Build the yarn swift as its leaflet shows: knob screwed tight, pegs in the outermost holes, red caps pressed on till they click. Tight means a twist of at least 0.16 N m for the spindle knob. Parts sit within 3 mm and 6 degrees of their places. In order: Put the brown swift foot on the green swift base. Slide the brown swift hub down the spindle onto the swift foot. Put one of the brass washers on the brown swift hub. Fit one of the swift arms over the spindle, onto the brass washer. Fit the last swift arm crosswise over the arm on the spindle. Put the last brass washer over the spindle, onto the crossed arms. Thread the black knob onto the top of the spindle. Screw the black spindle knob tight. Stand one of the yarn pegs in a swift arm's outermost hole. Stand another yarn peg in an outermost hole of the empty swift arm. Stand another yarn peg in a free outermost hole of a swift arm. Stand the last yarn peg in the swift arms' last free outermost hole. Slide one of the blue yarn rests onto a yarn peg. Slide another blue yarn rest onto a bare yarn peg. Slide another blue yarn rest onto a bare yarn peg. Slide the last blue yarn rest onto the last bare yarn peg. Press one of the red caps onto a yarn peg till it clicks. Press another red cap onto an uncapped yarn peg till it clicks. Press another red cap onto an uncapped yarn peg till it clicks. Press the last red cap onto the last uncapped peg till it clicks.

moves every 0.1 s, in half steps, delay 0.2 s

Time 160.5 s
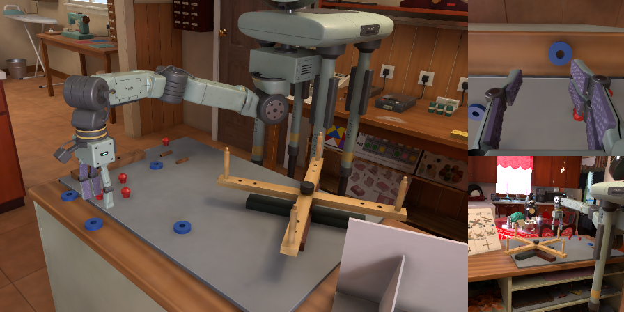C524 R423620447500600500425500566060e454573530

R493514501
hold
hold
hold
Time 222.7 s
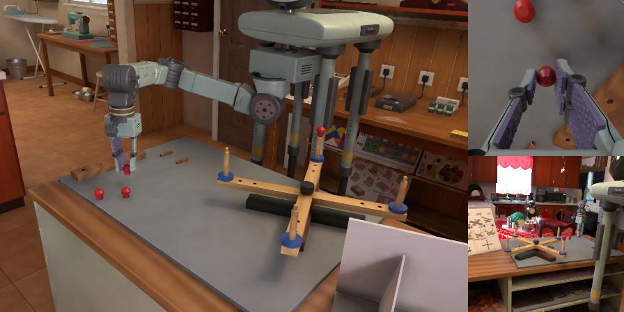C524 R428621498500600500401500517023e445576586

R588450475
R590452474
R590454474
R590454474
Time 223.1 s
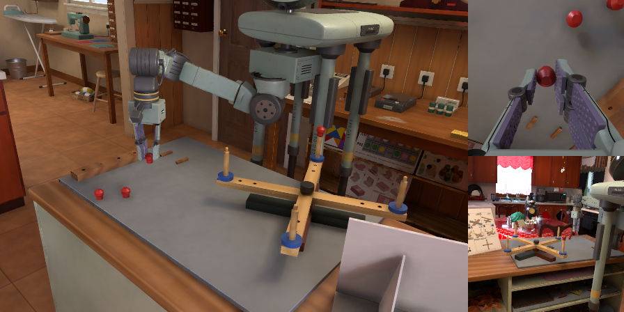C524 R447609493499600500401499517023e447568581

R590452474
R590454474
R590456474
R592456475e517470448
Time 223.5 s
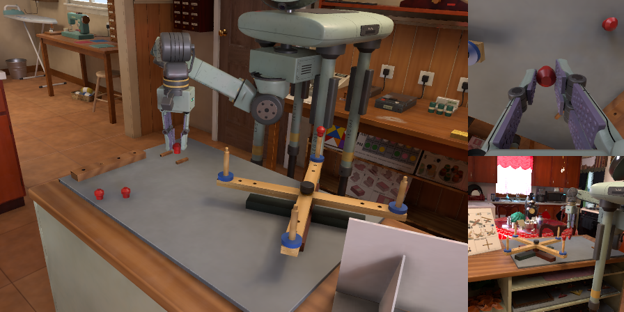C524 R467599487499600500401499517023e449559573

R592458475e509492437
R581470477e507498440
R565486479
R542500487
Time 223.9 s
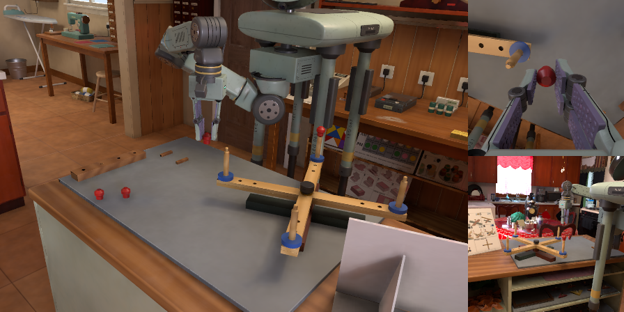C524 R487589482499600500401499517023e453553562

R522508494
R509508499
hold
R500500500
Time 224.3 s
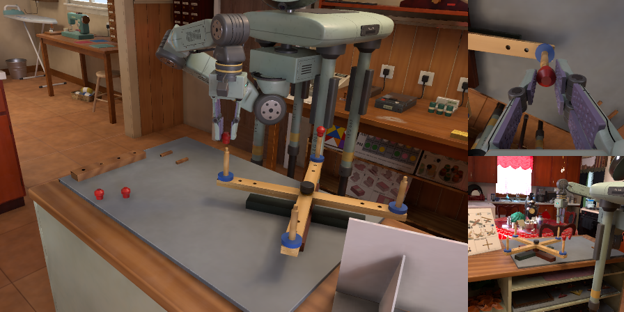C524 R497588479500600500401500517023e455552555

hold
hold
R500506500
R500512500
R500520500
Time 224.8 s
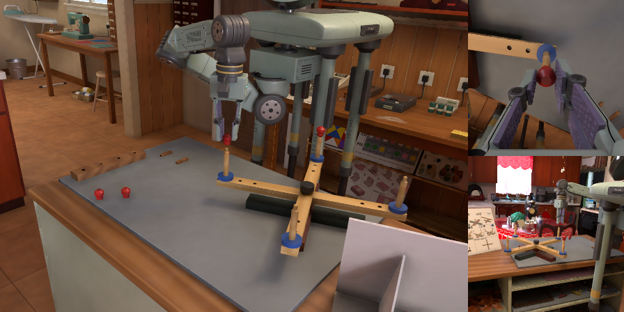C524 R497589479500600500401500517023e455552555

R498524499
R498528499
R500528500
R500522500
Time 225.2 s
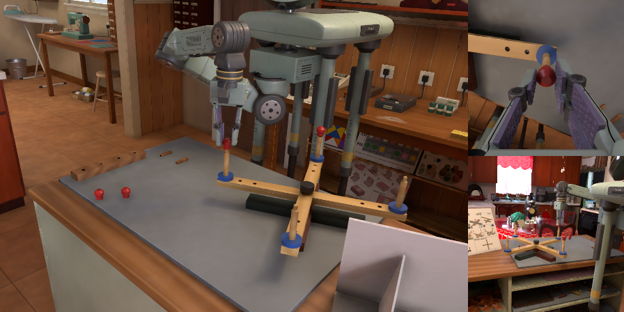C524 R497593479500600500401500517023e454553555

R500514500
R500508500
hold
R500502500
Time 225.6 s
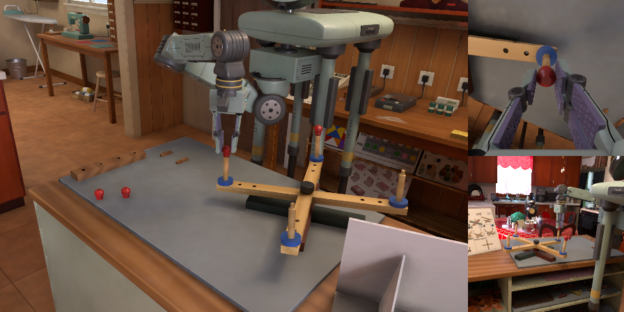C524 R497597479500600500401500517023e453555555

hold
hold
hold
hold
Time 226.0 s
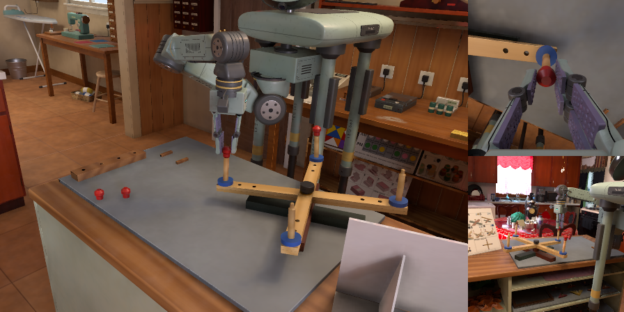C524 R497598479500600500401500517023e453555555

hold
hold
hold
hold
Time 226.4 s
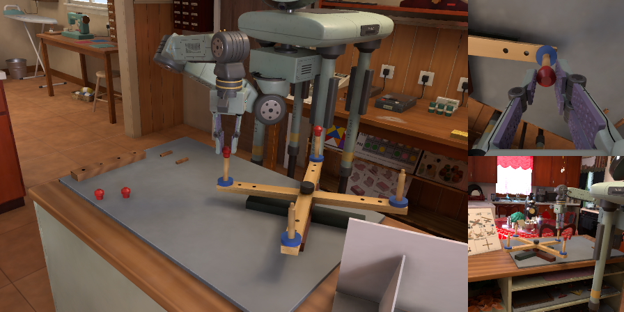C524 R497598479500600500401500517023e453555555

R500492500
R500482500
R500482500
R500488500
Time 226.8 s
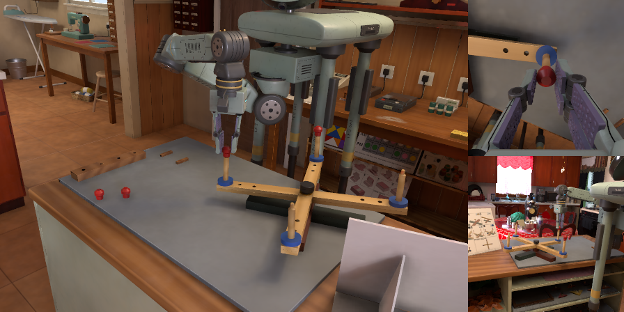C524 R497597479500600500401500517023e453555555

R500494500
R500498500500500500515
hold
hold
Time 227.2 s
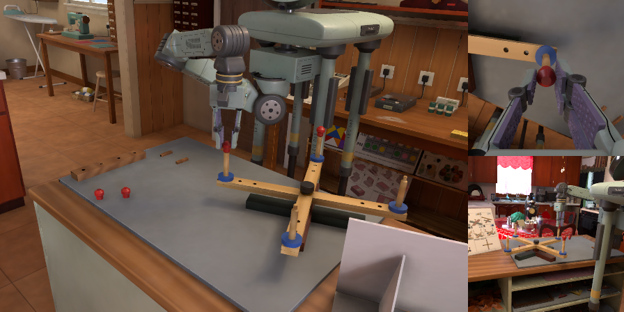C524 R497594479500600500401500517023e454554555

hold
hold
hold
hold
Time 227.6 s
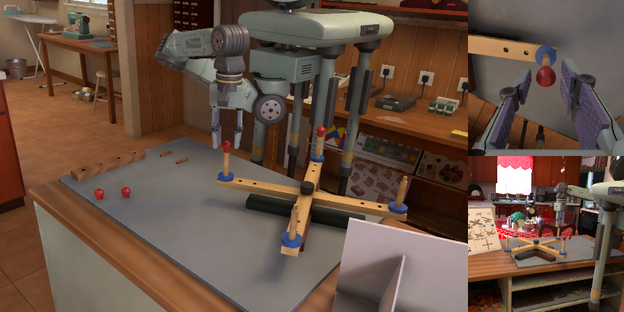C524 R497594479500600500401500517038e454554555

hold
R500496500
R500482500
R500466500500500500505
R491458501
R478460500
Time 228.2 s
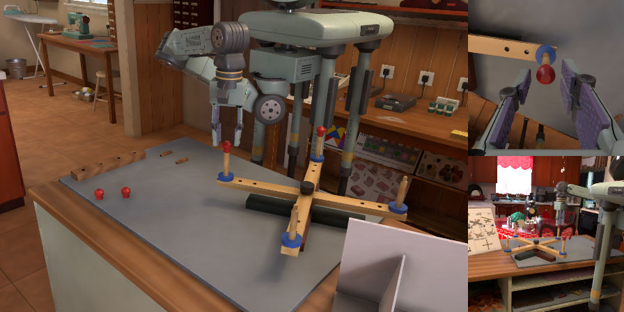C524 R497591479500600500401500517038e454553555

R459472500
R437486500
R416500500
R400512501
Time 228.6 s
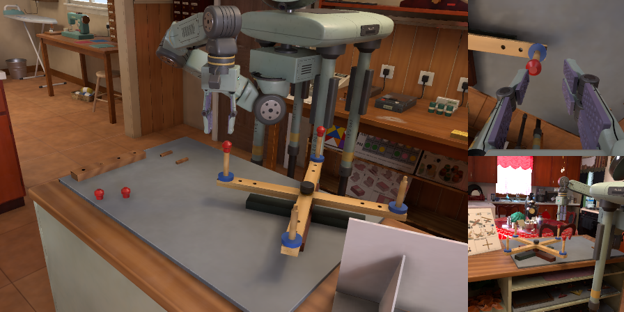C524 R491584479500600500401500517043e455551556

R399524500
R400534501
R404542502
R407548501
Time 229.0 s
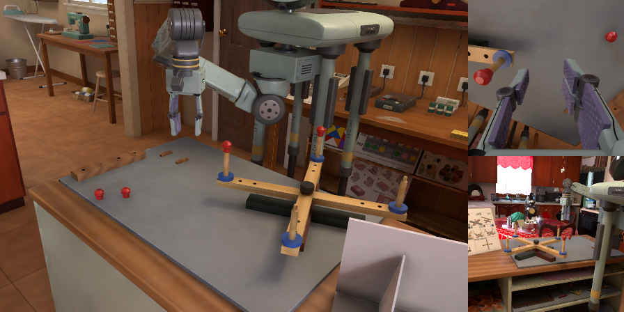C524 R469587479501600500401501517043e451557561

R409556500
R414560499
R416566500
R422568501e490528513
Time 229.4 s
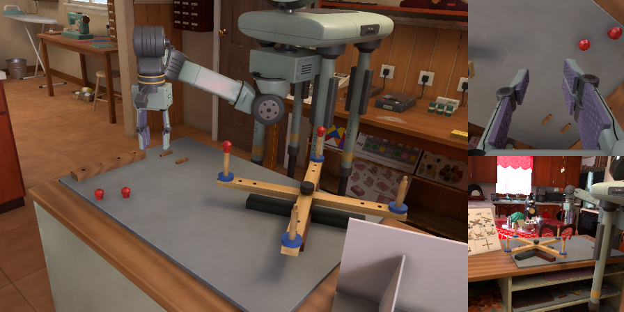C524 R449598479501600500401501517043e447564564

R433566501e495516513
R446562500e496512509
R468546500e495516507
R485530500
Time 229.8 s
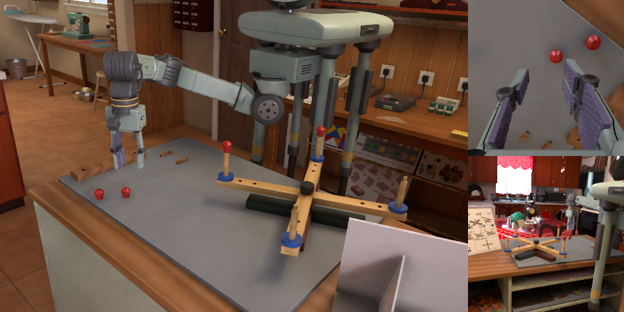C524 R433613480501600501401501517043e445571566

R496514500
hold
R501500498
hold
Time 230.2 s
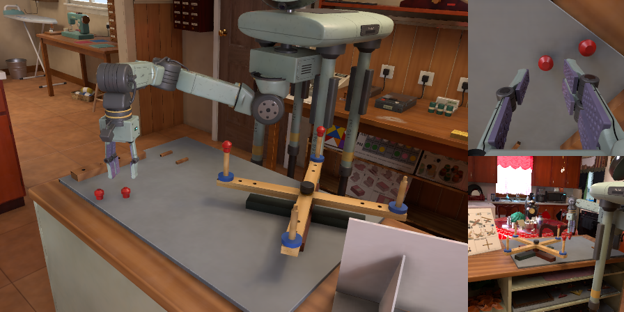C524 R430618480500600500401500517043e444574567

R500504500
R500518500
R500536500
R500546500
R500548500
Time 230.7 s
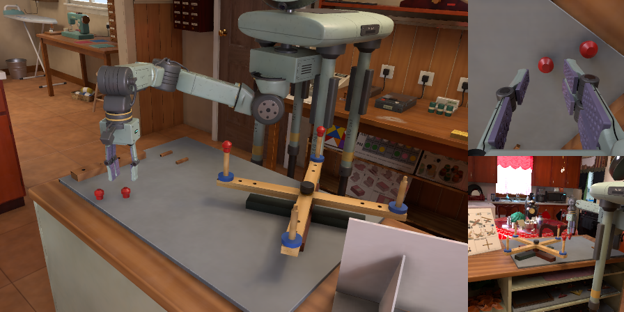C524 R430621479500600500401500517043e444574567

R500536500
R500520500
R501508498
hold
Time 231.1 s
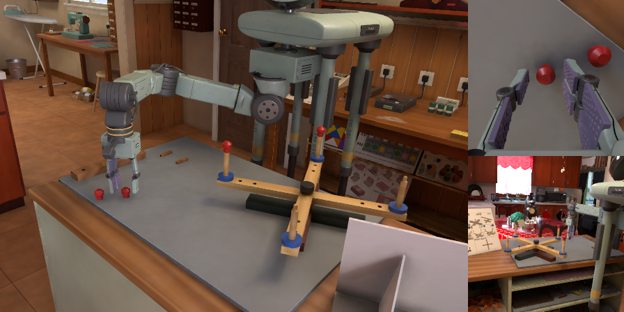C524 R430630479500600500401500517043e443579568

R500500500
R500498500500500500460
R500498500500500500460
R500500500500500500460
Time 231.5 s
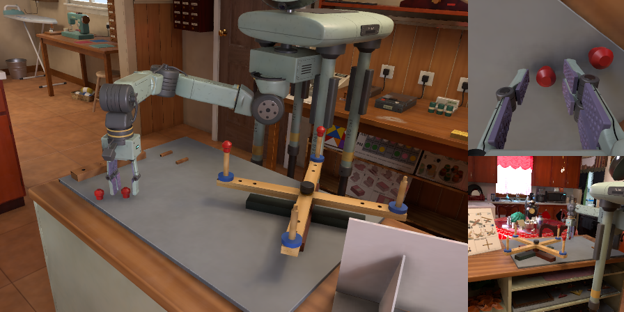C524 R430630479500600500401500517043e443579568

R500500500500500500464
hold
R500500500
hold
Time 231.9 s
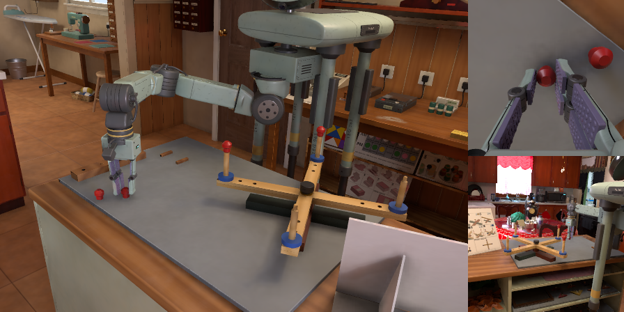C524 R430630479500600500401500517024e443579568

hold
R503486499
R509470495
R525458482
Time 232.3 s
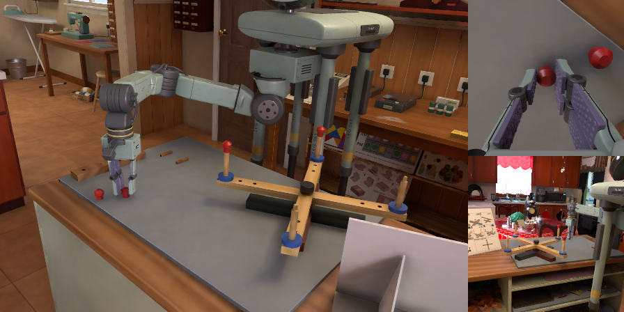C524 R430630479500600500401500517023e443579568

R544454471
R564454459
R575456448
R584458441
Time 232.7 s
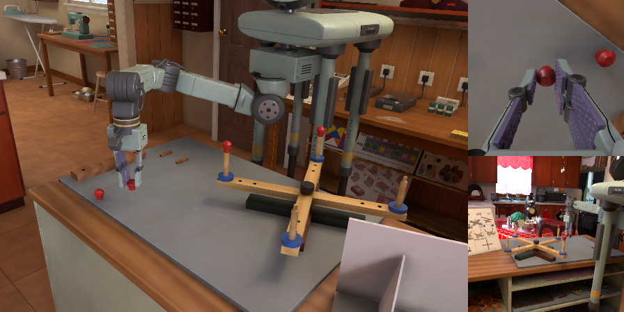C524 R437621475500600500401500517023e444575565

R586462442
R588466443
R590466439
R587466440
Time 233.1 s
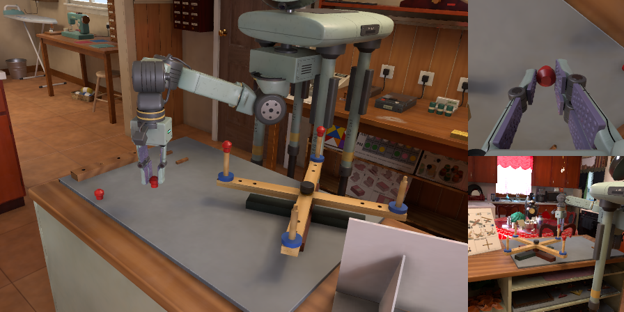C524 R455612462500600500401500517023e447569552

R589466441
R589468441
R587468440
R587466440
